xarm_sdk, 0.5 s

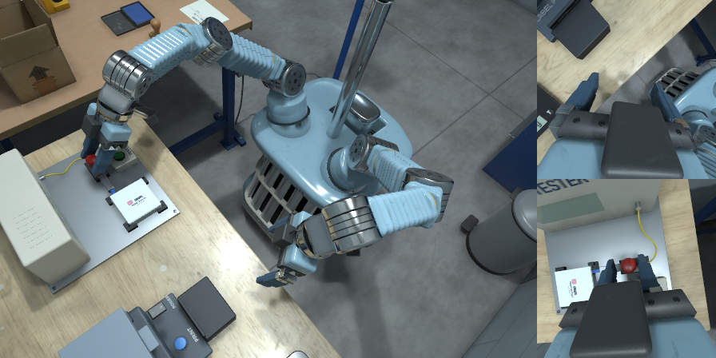R 719 -125 60, 59 0 -81, 0 -100 0, 40. L 560 293 94, 27 -35 -90, -80 -60 0, 94. Camera 768 439 775, -39 -35 -85, -76 64 9
right.set_servo_cartesian([719.3, -124.9, 60.5, -180.0, -35.9, 0.2])
right.set_gripper_position(361)
left.set_servo_cartesian([559.5, 293.0, 94.2, 179.9, -26.2, -52.8])
left.set_gripper_position(848)

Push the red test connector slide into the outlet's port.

right.set_servo_cartesian([714.4, -125.2, 67.4, -180.0, -35.9, 0.1])
right.set_gripper_position(528)
left.set_servo_cartesian([559.5, 293.0, 94.3, 180.0, -26.3, -52.9])
left.set_gripper_position(850)
